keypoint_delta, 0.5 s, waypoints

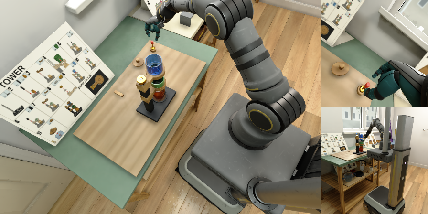R -84 611 669, -9 99 -14, -79 1 61, 20, tips 13 16 105, 13 62 105, 5 36 62. Base. Camera 1486, -7 90 43, 100 8 0

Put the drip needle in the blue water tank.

R489520508512503511507502519t500499500i500502500m500500500 B500500500
